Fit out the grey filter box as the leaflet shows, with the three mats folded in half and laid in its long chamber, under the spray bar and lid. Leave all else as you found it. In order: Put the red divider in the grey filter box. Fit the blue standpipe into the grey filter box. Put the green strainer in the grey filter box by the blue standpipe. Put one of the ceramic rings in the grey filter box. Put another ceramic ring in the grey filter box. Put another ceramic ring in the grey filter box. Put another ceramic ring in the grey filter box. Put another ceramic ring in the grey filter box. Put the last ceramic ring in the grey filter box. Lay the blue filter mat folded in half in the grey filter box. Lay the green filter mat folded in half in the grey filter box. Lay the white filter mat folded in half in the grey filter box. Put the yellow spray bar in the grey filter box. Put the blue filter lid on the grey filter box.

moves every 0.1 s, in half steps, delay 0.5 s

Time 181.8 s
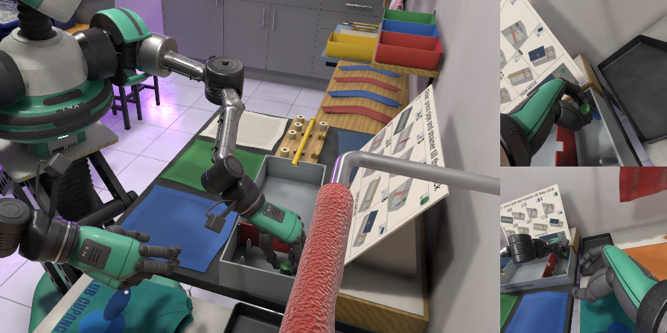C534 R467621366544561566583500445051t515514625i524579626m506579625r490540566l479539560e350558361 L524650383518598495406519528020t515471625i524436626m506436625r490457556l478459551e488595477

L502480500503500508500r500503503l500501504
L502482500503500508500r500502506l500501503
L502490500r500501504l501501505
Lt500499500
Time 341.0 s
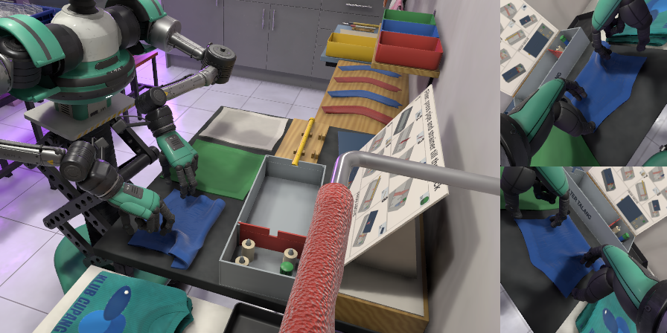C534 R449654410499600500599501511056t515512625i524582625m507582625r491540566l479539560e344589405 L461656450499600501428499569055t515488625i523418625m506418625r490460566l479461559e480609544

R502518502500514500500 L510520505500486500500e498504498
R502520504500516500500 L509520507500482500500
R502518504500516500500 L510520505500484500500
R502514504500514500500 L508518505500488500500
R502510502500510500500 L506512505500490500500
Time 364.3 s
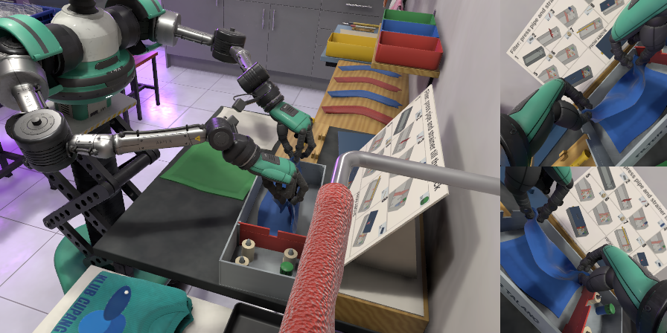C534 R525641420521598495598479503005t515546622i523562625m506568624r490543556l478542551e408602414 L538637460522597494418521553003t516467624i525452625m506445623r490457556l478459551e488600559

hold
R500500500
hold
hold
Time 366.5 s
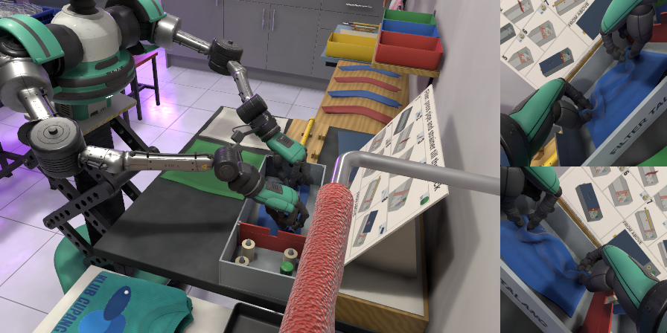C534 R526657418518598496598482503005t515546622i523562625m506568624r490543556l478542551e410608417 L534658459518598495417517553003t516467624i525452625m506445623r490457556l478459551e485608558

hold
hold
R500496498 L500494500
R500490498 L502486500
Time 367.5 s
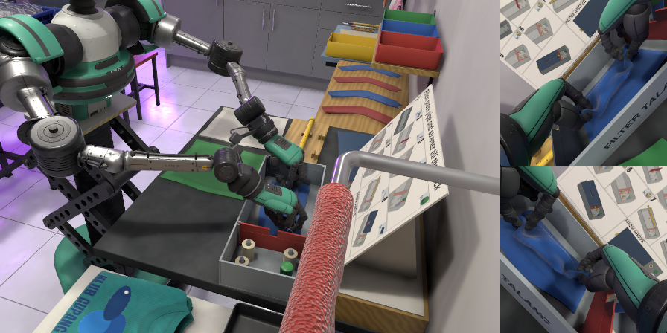C534 R525658418516599495599484503005t515545622i524561626m506568624r490543556l478542551e410607417 L533658460517599496417516553003t516467624i525452625m506445623r490457556l478459551e485609558

hold
hold
R500492500 L500492500
R500484500 L502484500
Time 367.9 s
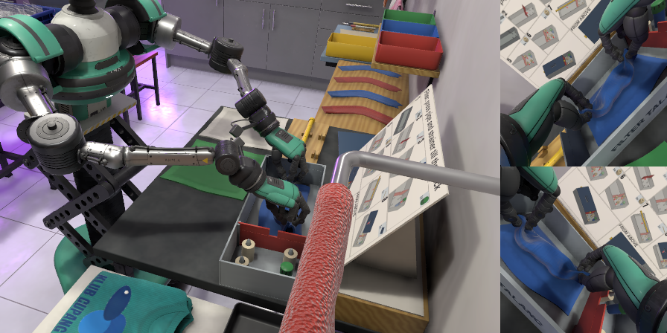C534 R526653418517599496599484503005t515545622i524561626m506568624r490543556l478542551e411606417 L533653459517599496417516553003t516467624i525452625m506445623r490457556l478459551e486606558

R500476500 L504474500
R498472500 L504470502
R494472499502502500500 L500470502
R488478501502502502500 L494474503
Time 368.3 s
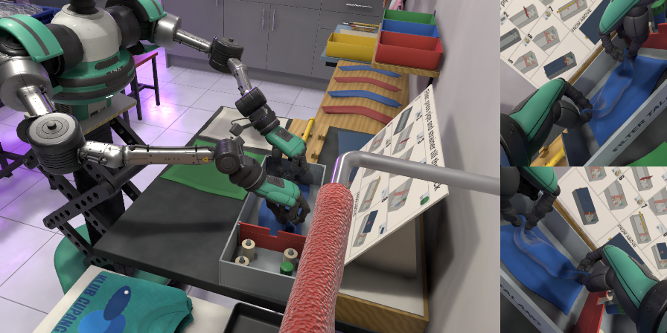C534 R526652417516599496599484503005t515545622i524561626m506568624r490543556l478542551e411605416 L533652459517599496417516553003t516467624i525452625m506445623r490457556l478459551e486606558

R482488502502502504500 L485484505502498502500
R476496504502504504500 L481492508502494504500e503492506
R477502506502504504500 L479498508501494506500e503494506
R481504504 L483500506e501498506
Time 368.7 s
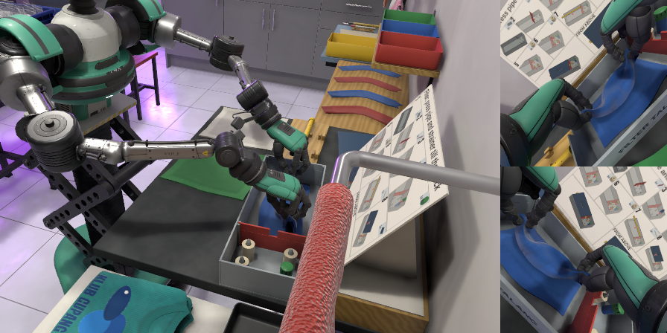C534 R526647417517599496599484503005t515545622i524561626m506568624r490543556l478542551e411604416 L534647459517599495417516553003t516467624i525452625m506445623r490457556l478459551e486605558

R490502503502502502500 L490500503
hold
hold
hold
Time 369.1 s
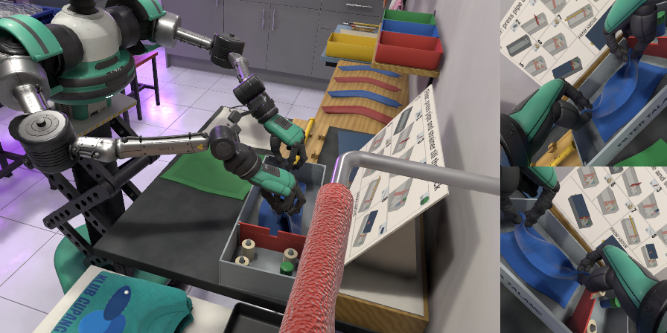C534 R522645418514599496599486500005t515545622i524561626m506568624r490543556l478542551e408603414 L531645460515599496415515551003t516467624i525452625m506445623r490457556l478459551e487603559

R498504502 L498506500
R496508502 L494510501
R494516501 L492518501
R494520501 L494520501
R500522502 L498524502
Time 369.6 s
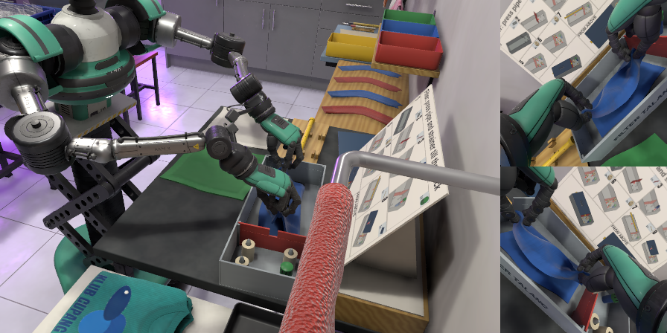C534 R520646418513599497599487499004t515545622i524561626m506568624r490543556l478542551e406603413 L529645461514599497415513551003t516467624i525452625m506445623r490457556l478459551e487603560

R506522499 L504524500
R512522497 L510524499
R514520497 L513524495
R516518498 L515524495
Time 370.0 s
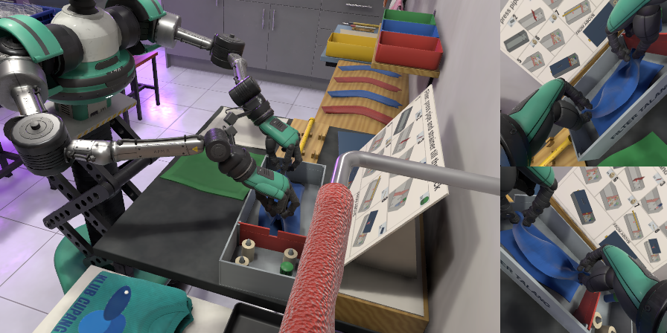C534 R519648419513599497599487499004t515545622i524561626m506568624r490543556l478542551e406604413 L528647461514599497415513551003t516467624i525452625m506445623r490457556l478459551e487604560

R517516496 L514522497
R515514495 L512516499
R510508497 L508510497
R504504498 L504504498
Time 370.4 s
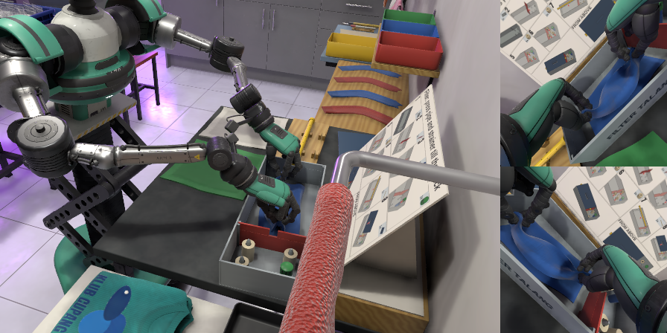C534 R521654418513599497599487499004t515545622i524561626m506568624r490543556l478542551e407606414 L530653461514599497415513551003t516467624i525452625m506445623r490457556l478459551e486607559

hold
L500500500
hold
R500498500 L500498500
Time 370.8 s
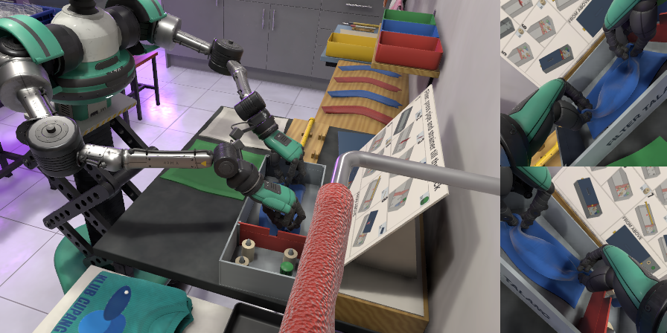C534 R524656418513599497599487499004t515545622i524561626m506568624r490543556l478542551e410607416 L532657460513599497415513551003t516467624i525452625m506445623r490457556l478459551e485608558

R502492500498500498500 L502492500498500498500
R502486498498500496500e497490494 L504484500498498496500
R504476498499502492500 L508474501497498494500
R504470496499502490500 L510466501497498492500e506482505
R504466496497502490500 L512462501497498492500
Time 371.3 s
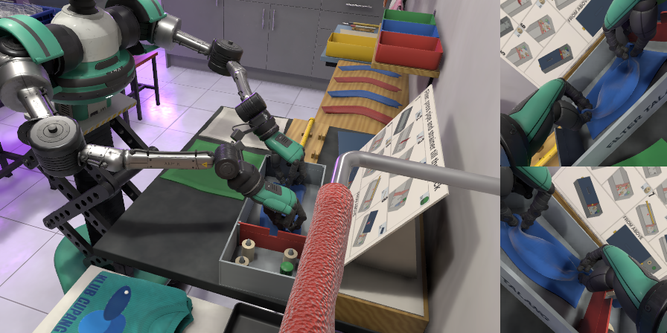C534 R524657417513599497599487499004t515545622i524561626m506568624r490543556l478542551e410607417 L533657460514599497415513551003t516467624i525452625m506445623r490457556l478459551e485608557

R504466496497502490500 L510462501497498492500
R506470497499502490500 L510464501497498492500
R507472495499502490500 L512464499497498490500
R507480495497504490500 L514470499497498490500
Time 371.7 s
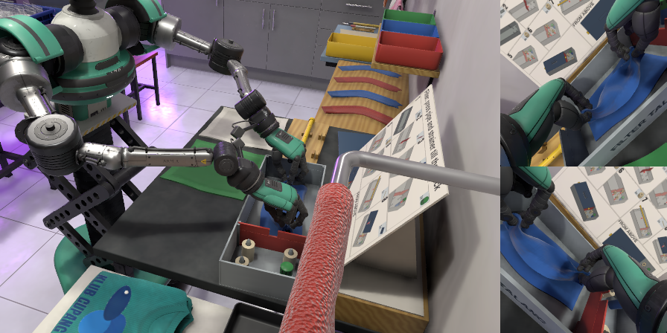C534 R525653417517599496599483498004t515545622i524561626m506568624r490543556l478542551e410606416 L534654460517598495415517550003t516467624i525452625m506445623r490457556l478459551e486608558

R509490495497504488500 L516478500497496490500
R511500495499502488500 L518490500497496490500t501489497
R513506495499502488500 L520498498495498487500
R513508495499502490500 L522504496495498487500
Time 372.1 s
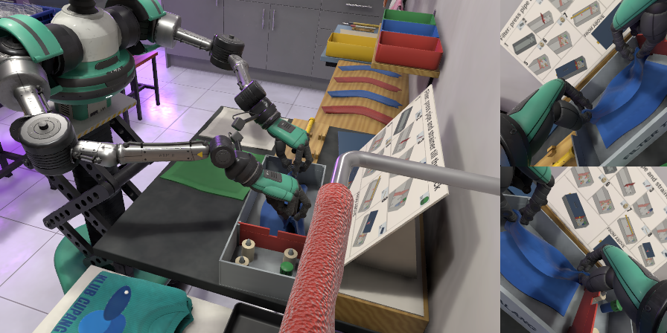C534 R527646416525597494597475497004t515545622i524561626m506568624r490543556l478542551e408605414 L537645460524597493415524548003t516467624i525452625m506445623r490457556l478459551e487604559

R511508495497502490500 L522508498495498487500
R511510495497502490500 L518514498497498490500
R508516497499502490500 L516518500497498492500
R506518497499502492500 L512518499497498494500
